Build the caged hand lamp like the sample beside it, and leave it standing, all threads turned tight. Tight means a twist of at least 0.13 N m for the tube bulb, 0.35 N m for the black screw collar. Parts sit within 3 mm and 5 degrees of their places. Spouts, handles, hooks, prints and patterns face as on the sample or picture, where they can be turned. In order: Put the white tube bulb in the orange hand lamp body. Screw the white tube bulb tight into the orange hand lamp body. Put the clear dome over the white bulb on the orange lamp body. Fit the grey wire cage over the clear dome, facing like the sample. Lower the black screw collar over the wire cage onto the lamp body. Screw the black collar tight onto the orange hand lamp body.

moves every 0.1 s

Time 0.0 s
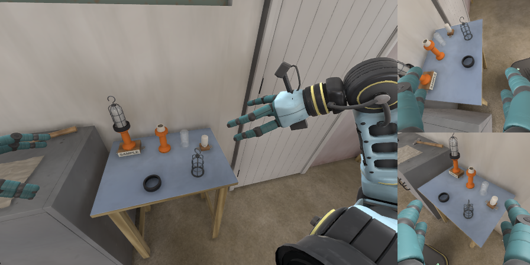C538 R531550333432557546556501583112t519434631i519566631m481566631r481434631e606583289 L404567308563562546532533411112t519566631i519434631m481434631r481566631e385578223

R500499499 L500499499
B502497501
B508488503
R501500500 L501500500 B517476506
B525464510
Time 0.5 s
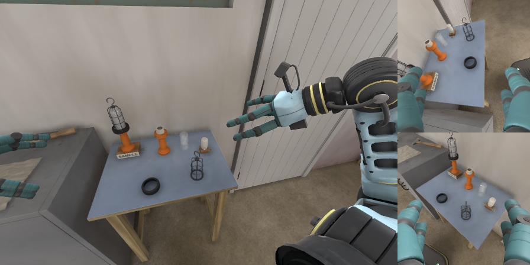C537 R531550334432557546556501583112t519434631i519566631m481566631r481434631e606583289 L404567309564562546532533411112t519566631i519434631m481434631r481566631e385578224

B531456512
B535451513
B536449513
B535450514
B532455513
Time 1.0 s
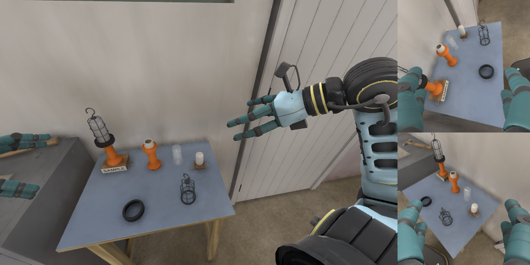C538 R531551333432557546556501583112t519434631i519566631m481566631r481434631e604583286 L404567308563562546532533411112t519566631i519434631m481434631r481566631e383578221

B526463510
B519472507
B511484504
hold
hold
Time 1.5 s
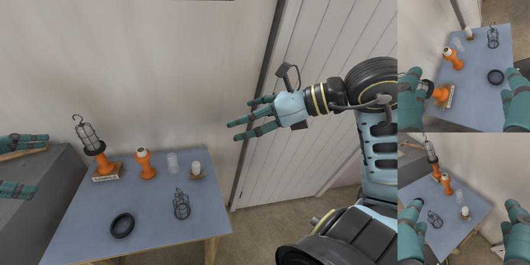C538 R531551333432557546556502583112t519434631i519566631m481566631r481434631e605583288 L404567307563562546532533411112t519566631i519434631m481434631r481566631e384578221

hold
hold
hold
hold
hold
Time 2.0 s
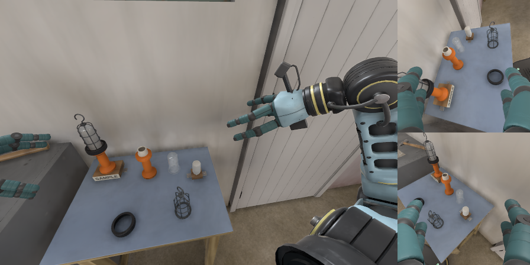C538 R531551333432557546556501583112t519434631i519566631m481566631r481434631e605583289 L404567308563562546532533411112t519566631i519434631m481434631r481566631e385578223

hold
hold
L501499499500500499500
L504497501499498497500
L508493503498496493500e500499501
